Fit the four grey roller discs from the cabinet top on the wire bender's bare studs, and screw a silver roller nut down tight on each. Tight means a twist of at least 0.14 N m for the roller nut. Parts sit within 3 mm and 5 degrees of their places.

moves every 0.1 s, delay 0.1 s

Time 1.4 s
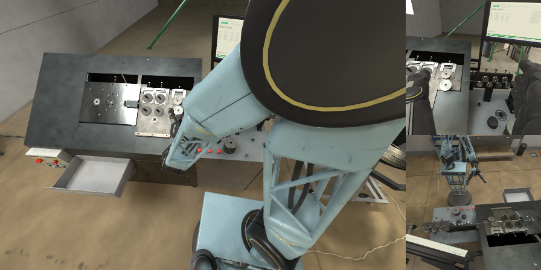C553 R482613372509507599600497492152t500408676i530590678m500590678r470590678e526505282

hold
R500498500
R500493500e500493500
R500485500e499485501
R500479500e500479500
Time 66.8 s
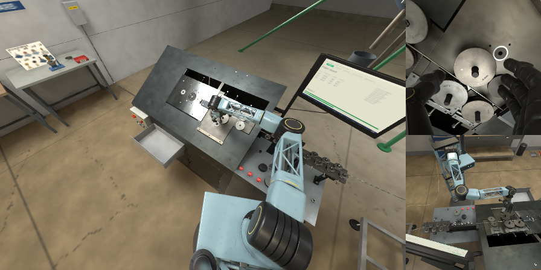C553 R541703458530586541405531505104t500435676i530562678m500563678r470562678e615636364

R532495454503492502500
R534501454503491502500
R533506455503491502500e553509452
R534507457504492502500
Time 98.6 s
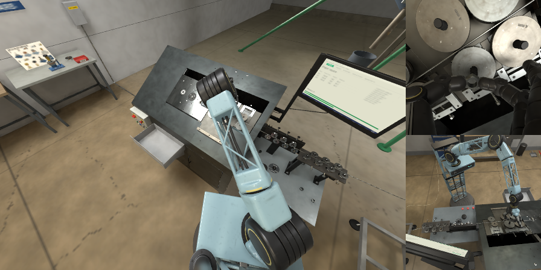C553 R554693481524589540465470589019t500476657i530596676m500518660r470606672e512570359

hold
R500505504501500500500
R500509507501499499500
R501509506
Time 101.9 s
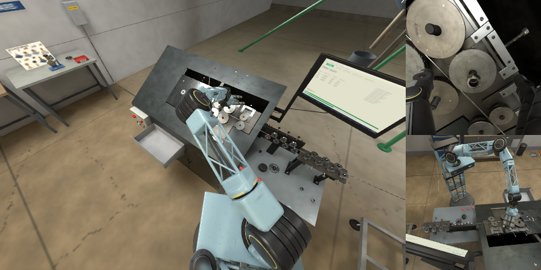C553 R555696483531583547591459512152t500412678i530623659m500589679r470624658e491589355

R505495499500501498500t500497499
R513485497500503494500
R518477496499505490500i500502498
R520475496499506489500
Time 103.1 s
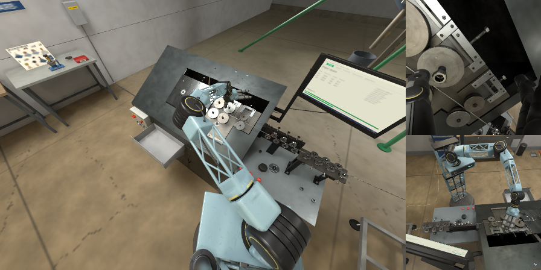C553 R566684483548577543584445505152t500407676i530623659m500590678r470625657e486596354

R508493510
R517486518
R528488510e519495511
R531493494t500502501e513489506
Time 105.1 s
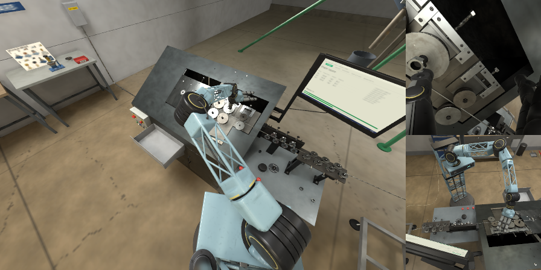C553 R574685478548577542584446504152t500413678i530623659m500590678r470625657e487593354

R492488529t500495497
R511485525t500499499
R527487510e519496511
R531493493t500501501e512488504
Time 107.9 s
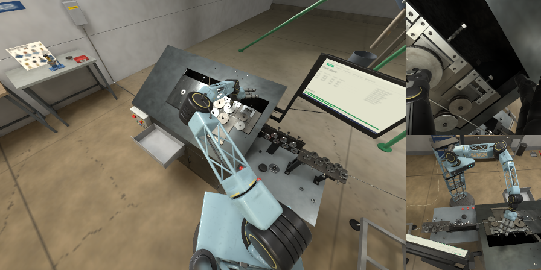C553 R579683481548577542585447502152t500410677i530623659m500590678r470625657e491594357

R478510496t500495498
Rt500494497
R498500500t500495497
Rt500496498
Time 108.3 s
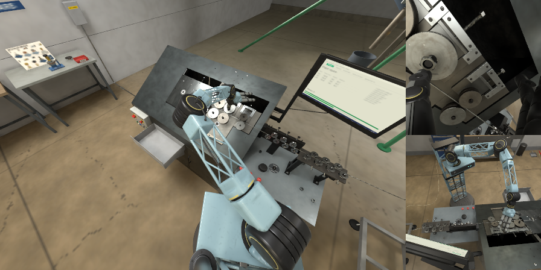C553 R573687478548577542584445505152t500409676i530623659m500590678r470625657e487594354

R500501500t500498499
Rt500500501
R497499506t500501501
R487498517t500502501
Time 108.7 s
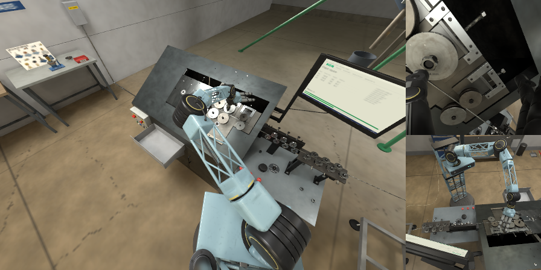C553 R572687478548577542584445505152t500405675i530623659m500590678r470625657e487594354

R489494525
R503488527t500503501
R521486517
R531489501e516490507
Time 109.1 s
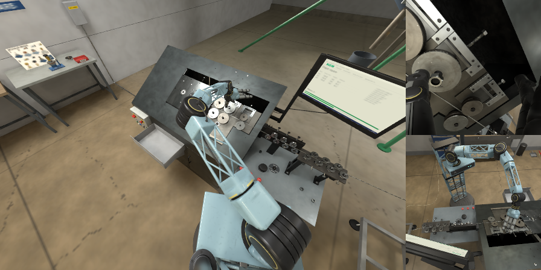C553 R570684487548577542584445505152t500406675i530623659m500590678r470625657e490599357

R528497485e507486501
R516508472e495484493
R500516468498498499500t500501501e486490489
R480516480t500498499
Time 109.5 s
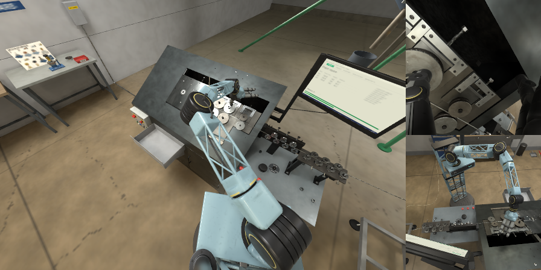C553 R579683483547577542585447503152t500410677i530623659m500590678r470625657e493594358

R471512497t500495498
R471504515t500494497
R483494527t500492497
R502485529t500496498
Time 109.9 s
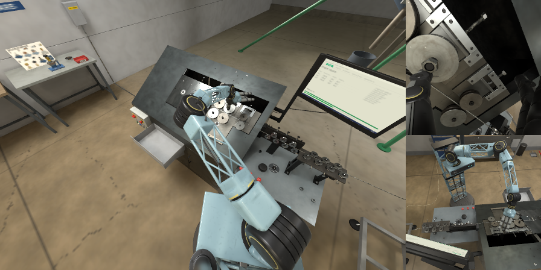C553 R570687481547577542584445506152t500408676i530623659m500590678r470625657e487597355

R521486517t500499500
R531489500t500502500
R528497485t500504502e506486500
R517508471t500507503
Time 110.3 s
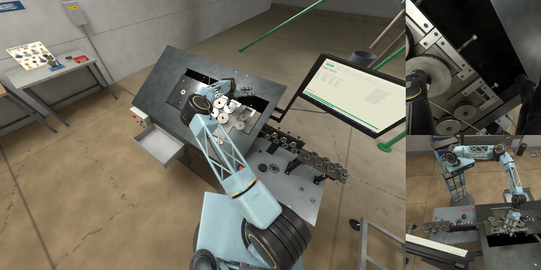C553 R575682489547577542584446505152t500402673i530623659m500590678r470625657e494597359

R501516467
R480519478
R470512497
R470505515t500494497
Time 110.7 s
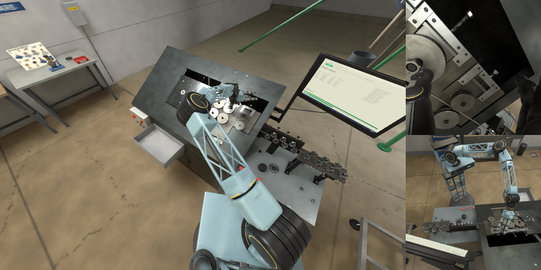C553 R576686479547577543584447503152t500413678i530623659m500590678r470625657e489594356

R483494526t500492497
R502485529
R520485517t500499500
R531489501t500501500e517490508
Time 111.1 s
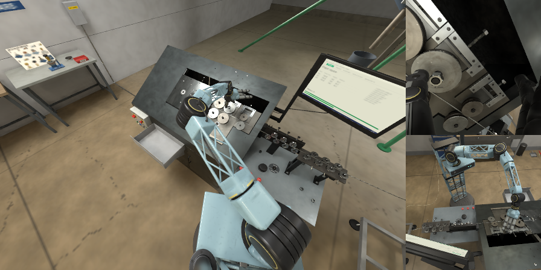C553 R570685487548577542584445506152t500405675i530623659m500590678r470625657e490599357

R528497485t500504502e506486500
R517508471t500505502e495484493
R501516467t500504502e486490489
R480519478e479501487
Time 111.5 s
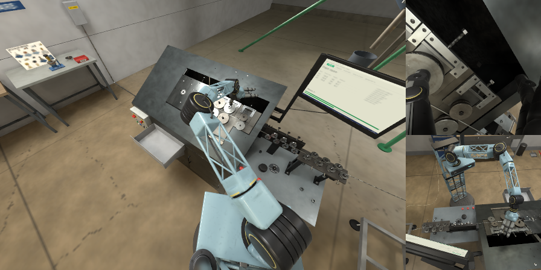C553 R580683484547577543585447501152t500410677i530623659m500590678r470625657e493595358

R470512497e481512491
R470504515t500494497
R484494526t500493497
R502485529t500497498
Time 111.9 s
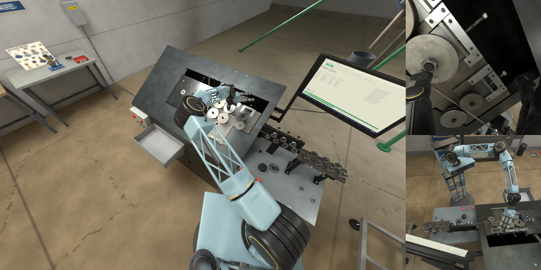C553 R571688481547577542584445506152t500408676i530623659m500590678r470625657e487598355

R520486517
R530489501t500501500
R528497485t500503502
R517507471t500505503
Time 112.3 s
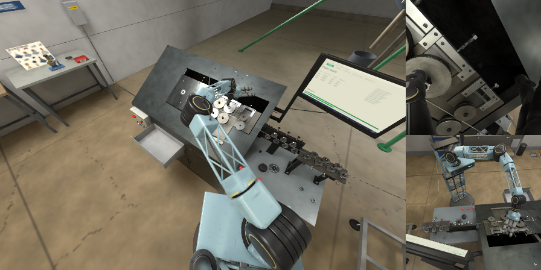C553 R575683489547577542584446504152t500402673i530623659m500590678r470625657e494598359

R501516466t500504503
R480520477t500499500e479501487
R470513497t500497498e481512491
R470505515t500495497e490520499
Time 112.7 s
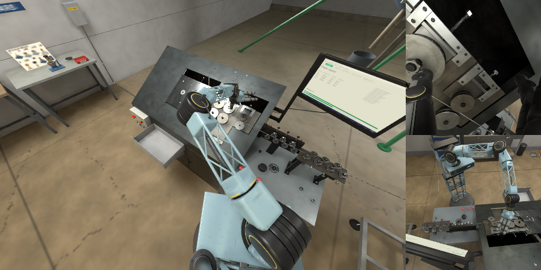C553 R576687480547577543584447503152t500412679i530623659m500590678r470625657e489594356

R483493526t500493496
R502484529t500496498
R521486517
R531490501
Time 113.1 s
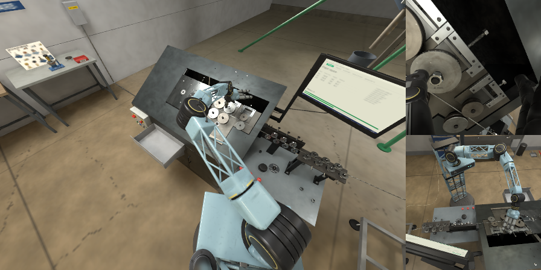C553 R570685487548577542584445506152t500405675i530623659m500590678r470625657e490600358

R527497485t500503502
R517507471t500506503
R508513468e490489491
R501511480t500499499e492496494
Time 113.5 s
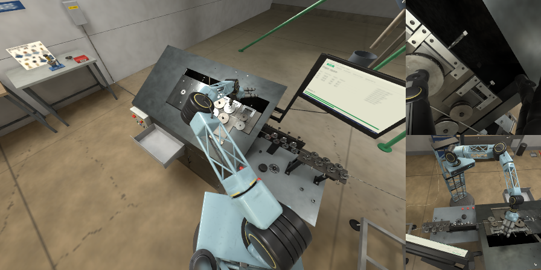C553 R579683485547577543585448500152t500409677i530623658m500590678r470625657e494595358

Rt500498499
hold
Rt500499500
R494504498
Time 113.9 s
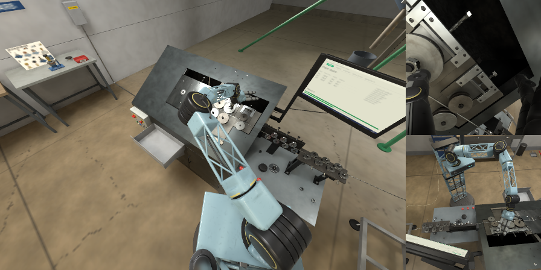C553 R580686480547577542584446505152t500408676i530623658m500590678r470625657e492594357

R481511496
R473511502
R472504516t500498499
R485494526500500500500t500497498
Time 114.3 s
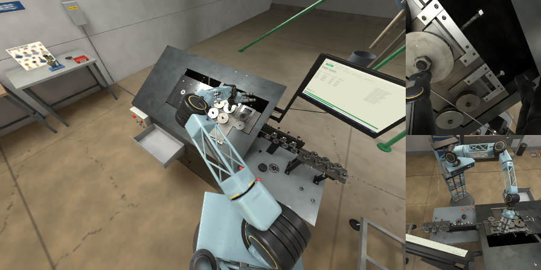C553 R573689480547577542584446506152t500410677i530623658m500590678r470625657e488596356

R504486528
R521485517
R530488501e515492507
R528496485t500504502
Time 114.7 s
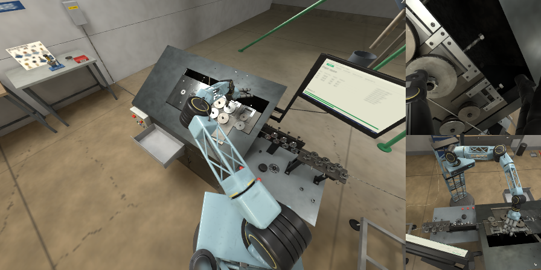C553 R572685489547578542584446506152t500404674i530623659m500590678r470625657e493600359

R518507471t500505503
R502516466t500504502
R481519478
R470512498t500496499
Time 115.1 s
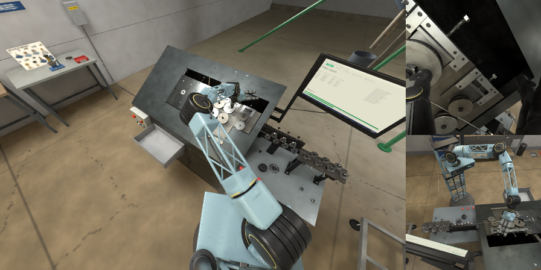C553 R579686481547577542585447503152t500412678i530623658m500590678r470625657e491595358

R471504516t500495498
R485493526
R505486527t500499499
R521485518
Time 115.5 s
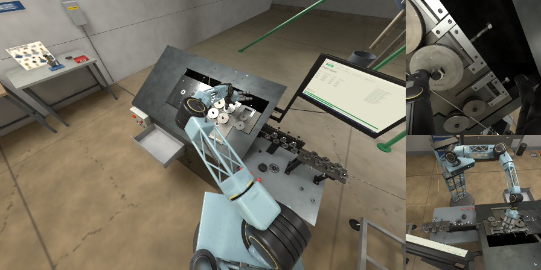C553 R569688485547577542584445506152t500406675i530623658m500590678r470625657e489600357

R531489502e517491508
R528496485t500503502e505487500
R518506471t500505502
R502516466t500504502
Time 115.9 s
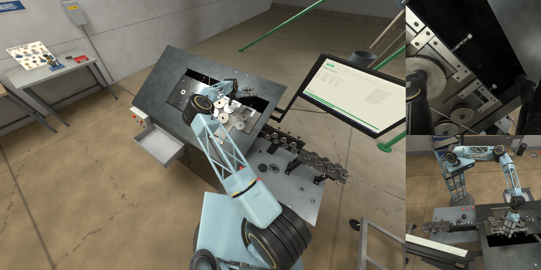C553 R578683488547577543585447503152t500405675i530623658m500590678r470625657e495598360

R481519477
R470512498t500496498
R471504516t500496498
R485493526t500495498
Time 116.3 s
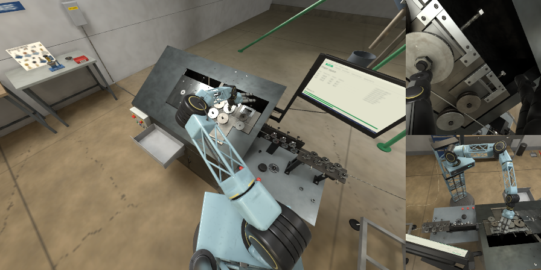C553 R574690480547577542584446505152t500411677i530623658m500590678r470625657e488597356

R505486528
R521485518
R530489501e516492508
R528496484t500504502
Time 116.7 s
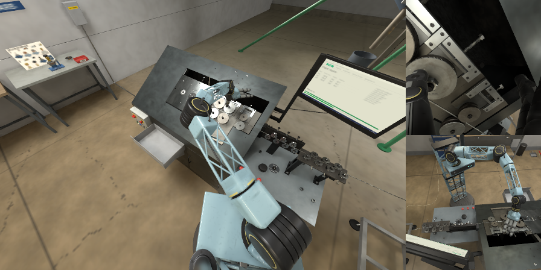C553 R572686490547578542584446506152t500403674i530623658m500590678r470625657e493601360

R518506471t500505502
R503515466t500505502
R483521474
R470511497t500496498
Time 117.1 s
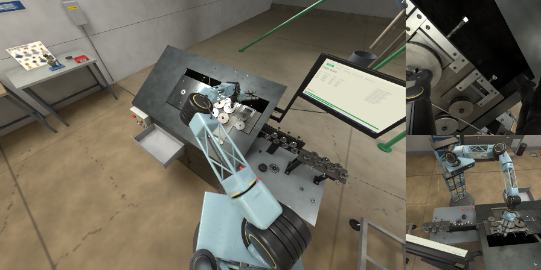C553 R580687482547577542585447502152t500412678i530623658m500590678r470625657e492596358

R470504516t500495498
R484493527t500493497
R503485529
R521485517e519502512
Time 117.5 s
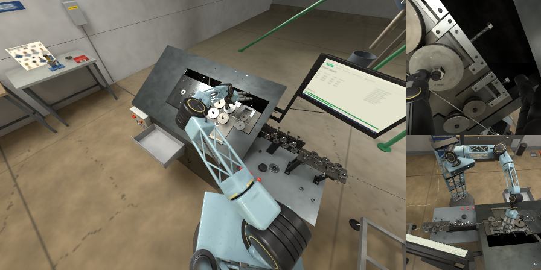C553 R569689485548577542583445506152t500406675i530623658m500590678r470625657e489601357

R531488501
R527497484t500502501
R517507471t500503501
R509513467t500503501
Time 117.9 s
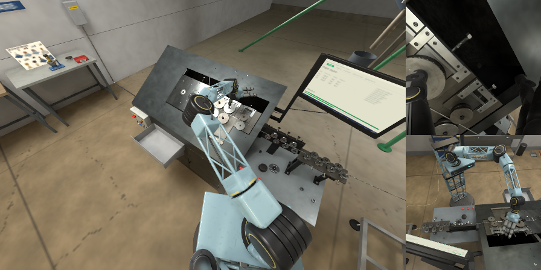C553 R578683489547577543585447503152t500405675i530623658m500590678r470625657e495599360

R501509482
Rt500498499
Rt500499500
hold
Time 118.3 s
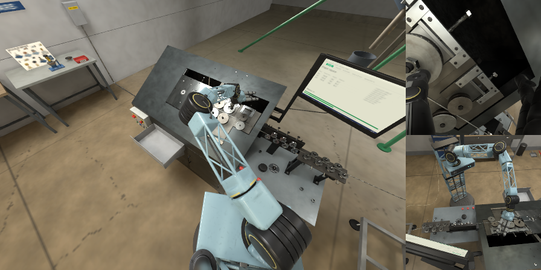C553 R580687481547577542584446505152t500408676i530623658m500590678r470625657e493595358

R495501498
R486506496
R481508498
R479506503
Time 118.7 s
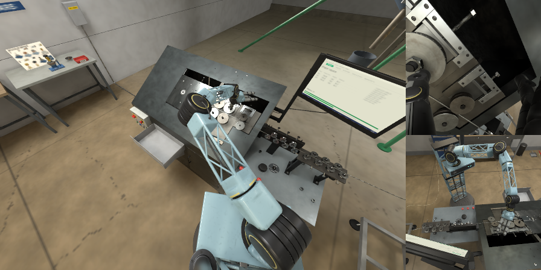C553 R578688480547577542584446506152t500409676i530623658m500590678r470625657e490595357

R481502511
R486497517t500497499
R494493519
R503491518
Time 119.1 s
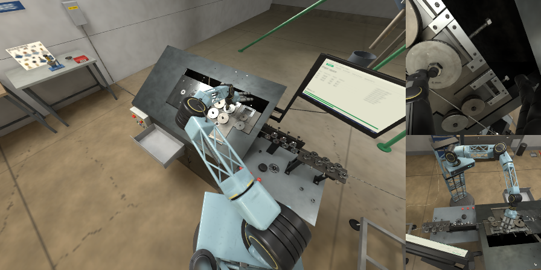C553 R570689483547577542583445507152t500406675i530623658m500590678r470625657e488600356

R511489514t500502501
R517490508t500503501e512500507
R520492501
R521496493t500506502
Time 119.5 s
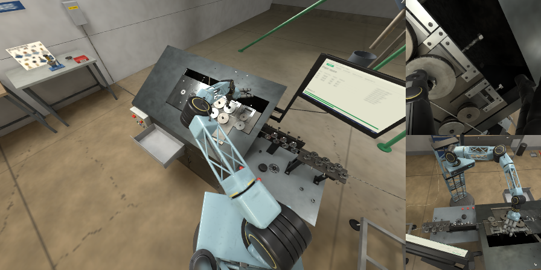C553 R573685490547578542584446506152t500403674i530623658m500590678r470625657e493601360

R520497488
R516498488t500505502
R510498491t500503501
R504498497t500500501
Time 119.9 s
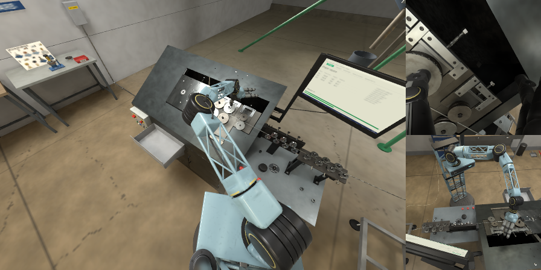C553 R580683487547577542585447503152t500409676i530623658m500590678r470625657e495597360

Rt500498500
hold
hold
R499493497t500503500m500496500
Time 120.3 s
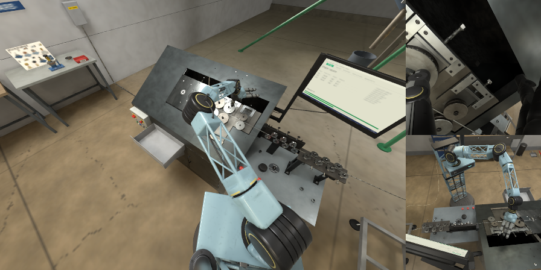C553 R581683486547577542584446505152t500407676i530623658m500590678r470625657e495596360

R497486495t500507500m500493500
R494483493t500510499m500490500
R492487492499499499500t500510499m500490500
R488496495496491497500t500509499m500490500
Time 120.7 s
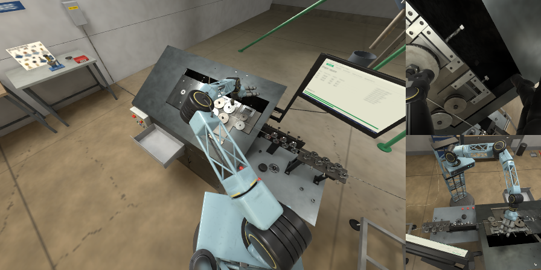C553 R579678484547577542584446506141t500416676i530623658m500581678r470625657e494593358

R485505497492483494500t500508500m500490500
R485510497490480492500t500507500m500490500
R484510498490479492500t500507500m500489500
R484510498490479492500t500507500m500489500e503488498
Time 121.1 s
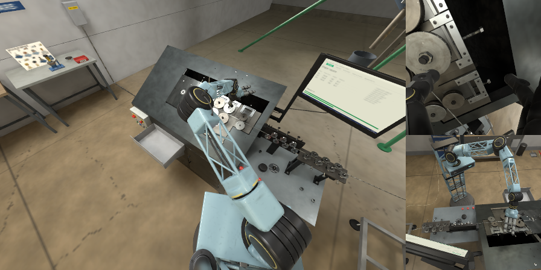C553 R573680483544578545573440532119t500426676i530623658m500568678r470625657e492587355

R484509498490479493500t500507500m500489500e504489499
R484510498490479493500t500508500m500489500e506488499
R484510499490480493500t500508500m500488500e508487499
R484510499490480493500t500509500m500488500e509488500
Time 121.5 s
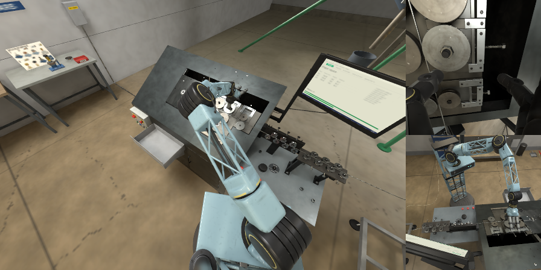C553 R565684482539580546550439562098t500434676i530623658m500555678r470625657e494582354

R484510498490479493500t500509500m500488500e509489501
R484509498490479493500t500509500m500489500e509490501
R484509498490479493500t500509500m500489500
R484510498490479493500t500509500m500489500
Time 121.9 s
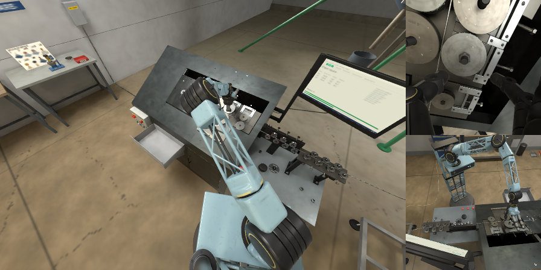C553 R558689481534582546520446582074t500443676i530623658m500540678r470625657e497577355

R485509499491481493500t500509500m500494500
R492507500494488496500t500510500m500494500
R499506502t500511500m500495500
R503506503t500512500
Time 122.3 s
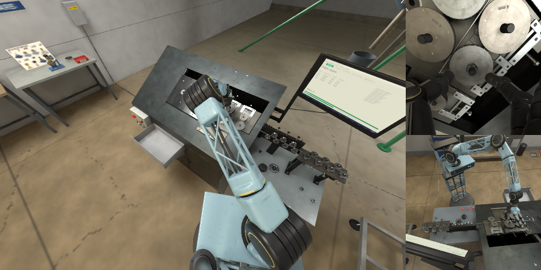C553 R553692481531584544496455589054t500454677i530623658m500531678r470625657e501575355

R503507502t500512500m500498500
R501504501t500503499i500501499m500496499
Rt500508497i500499501m500488496r500495504
Rt500504499i500502498m500501500r500500501
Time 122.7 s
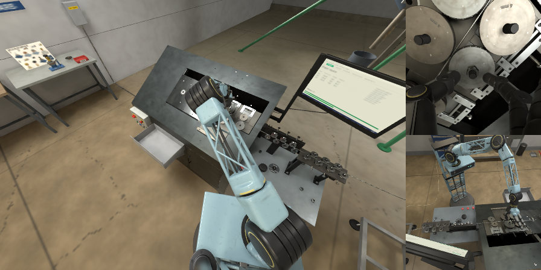C553 R554695482530585544496455589039t500464676i530623659m500527678r470625657e502577357

Rt500503500i500502498m500500501
R501500500500501500500t500499501m500507502
R501502501502507503500t500502501
R501504502505513506500i500504496r500501499
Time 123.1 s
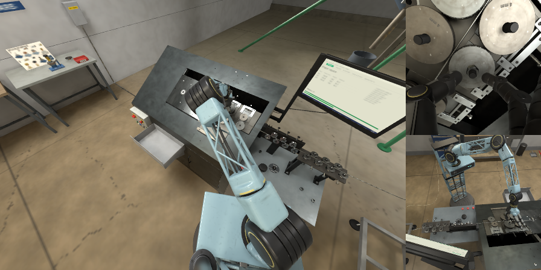C553 R554695482531585544498455589036t500467676i530622660m500527678r470624657e502577357

R502505502506515507500t500502500i500504496m500501500
R502505502506515506500
R502506502504509504500i500504496
R502507503
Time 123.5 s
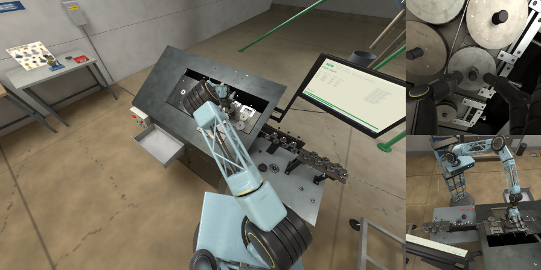C553 R554697483532584544522449583036t500469676i530622660m500528678r470625657e499582357

R504506503
R503504502
hold
hold
